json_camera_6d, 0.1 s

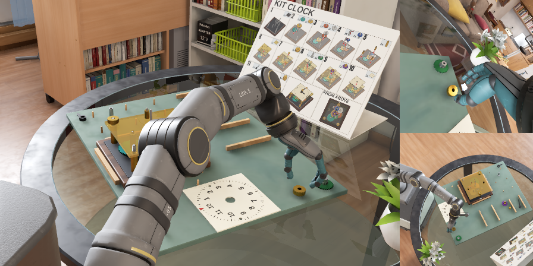R 213 94 1052, -3 87 49, 88 26 -40, 37, tips 12 15 104, 20 64 106, 5 64 105. Base. Camera 649, 3 -87 -49
{"arm": {"position": [0.213, 0.094, 1.052], "rotation": [0.473, -0.418, 0.775, 0.880, 0.255, -0.400], "gripper": 0.037, "thumb": [0.012, 0.015, 0.104], "index": [0.020, 0.064, 0.106], "middle": [0.005, 0.064, 0.105]}, "base": [0.000, 0.000, 0.000]}

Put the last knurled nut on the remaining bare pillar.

{"arm": {"position": [0.213, 0.113, 1.069], "rotation": [0.473, -0.419, 0.775, 0.881, 0.257, -0.398], "gripper": 0.037, "thumb": [0.012, 0.014, 0.104], "index": [0.020, 0.065, 0.105], "middle": [0.005, 0.065, 0.105]}, "base": [0.000, 0.000, 0.000]}
